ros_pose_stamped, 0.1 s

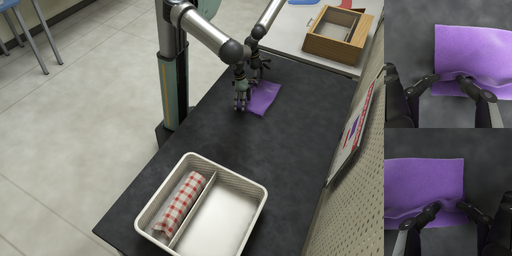R 440 -106 47, 39 0 -92, 1 -100 1, 30, tips 0 -24 145, 23 102 129, 0 23 147, -23 100 131. L 432 109 47, 40 1 -92, 1 -100 0, 29, tips 0 24 145, 23 -100 132, 0 -23 146, -23 -101 131. Base. Camera 756 -1247 1147, -33 56 -76, 86 51 0
right_pose: {position: {x: 0.4396, y: -0.1064, z: 0.0469}, orientation: {x: 0.980, y: 0.006, z: 0.198, w: 0.003}}
right_gripper: {position: 0.0303}
right_thumb: {thumb_x: 0.0000, thumb_y: -0.0245, thumb_z: 0.1451}
right_index: {index_x: 0.0230, index_y: 0.1023, index_z: 0.1295}
right_middle: {middle_x: 0.0000, middle_y: 0.0235, middle_z: 0.1468}
right_ring: {ring_x: -0.0230, ring_y: 0.1002, ring_z: 0.1314}
left_pose: {position: {x: 0.4322, y: 0.1085, z: 0.0468}, orientation: {x: -0.979, y: -0.003, z: -0.203, w: 0.002}}
left_gripper: {position: 0.0290}
left_thumb: {thumb_x: 0.0000, thumb_y: 0.0242, thumb_z: 0.1450}
left_index: {index_x: 0.0230, index_y: -0.1000, index_z: 0.1316}
left_middle: {middle_x: 0.0000, middle_y: -0.0225, middle_z: 0.1464}
left_ring: {ring_x: -0.0230, ring_y: -0.1006, ring_z: 0.1308}
base: {forward: 0.0000, left: 0.0000, turn_left: 0.000}

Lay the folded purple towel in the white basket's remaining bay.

right_pose: {position: {x: 0.4371, y: -0.1063, z: 0.0480}, orientation: {x: 0.980, y: 0.006, z: 0.198, w: 0.003}}
right_gripper: {position: 0.0305}
right_thumb: {thumb_x: 0.0000, thumb_y: -0.0247, thumb_z: 0.1452}
right_index: {index_x: 0.0230, index_y: 0.1022, index_z: 0.1297}
right_middle: {middle_x: 0.0000, middle_y: 0.0235, middle_z: 0.1472}
right_ring: {ring_x: -0.0230, ring_y: 0.1028, ring_z: 0.1286}
left_pose: {position: {x: 0.4296, y: 0.1088, z: 0.0480}, orientation: {x: -0.979, y: -0.003, z: -0.203, w: 0.002}}
left_gripper: {position: 0.0295}
left_thumb: {thumb_x: 0.0000, thumb_y: 0.0241, thumb_z: 0.1445}
left_index: {index_x: 0.0230, index_y: -0.1021, index_z: 0.1292}
left_middle: {middle_x: 0.0000, middle_y: -0.0229, middle_z: 0.1465}
left_ring: {ring_x: -0.0230, ring_y: -0.1026, ring_z: 0.1288}
